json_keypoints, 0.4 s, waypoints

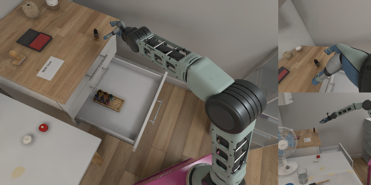R 1048 166 1010, 47 70 -54, 80 -59 -7, 81, tips 13 -11 103, 20 89 104, 5 90 105, -9 33 56, -18 32 50. Camera 428 324 1631, 39 -24 -89, -37 -92 9
{"arm": {"points": [992.1, 82.1, 1073.9, 1007.9, 196.2, 1013.3, 1088.7, 136.7, 1006.0], "thumb": [12.6, -10.6, 103.2], "index": [19.8, 88.9, 104.3], "middle": [5.3, 89.6, 105.3], "ring": [-8.6, 33.3, 56.0], "little": [-18.2, 32.5, 50.4]}}

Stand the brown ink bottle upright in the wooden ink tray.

{"arm": {"points": [1035.7, 72.7, 1033.8, 1056.3, 182.2, 966.6, 1136.2, 121.0, 966.8], "thumb": [12.5, -10.3, 103.3], "middle": [4.8, 89.6, 105.3], "ring": [-8.6, 33.4, 56.4], "little": [-18.0, 32.5, 50.3]}}
